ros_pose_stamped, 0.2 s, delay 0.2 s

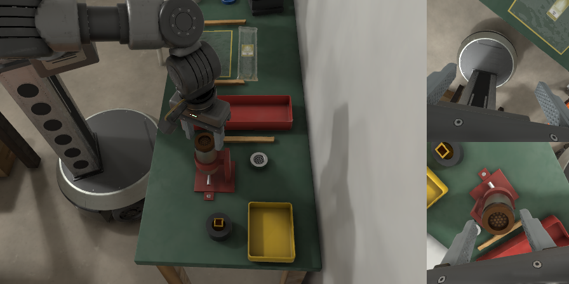R 324 -613 971, -1 0 -100, -69 72 0, 60. L 315 -29 1031, 0 0 -100, 0 -100 0, 110. Base. Camera 239 -1069 1618, 13 56 -82, 94 -32 -7
right_pose: {position: {x: 0.3237, y: -0.6126, z: 0.9708}, orientation: {x: 0.373, y: -0.928, z: -0.001, w: 0.003}}
right_gripper: {position: 0.0604}
left_pose: {position: {x: 0.3151, y: -0.0287, z: 1.0315}, orientation: {x: -1.000, y: 0.000, z: 0.001, w: 0.001}}
left_gripper: {position: 0.1100}
base: {forward: 0.0000, left: 0.0000, turn_left: 0.000}

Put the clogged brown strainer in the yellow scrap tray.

right_pose: {position: {x: 0.3232, y: -0.6121, z: 0.9644}, orientation: {x: 0.374, y: -0.928, z: -0.003, w: 0.002}}
left_pose: {position: {x: 0.3151, y: -0.0287, z: 1.0315}, orientation: {x: -1.000, y: -0.001, z: 0.001, w: 0.000}}
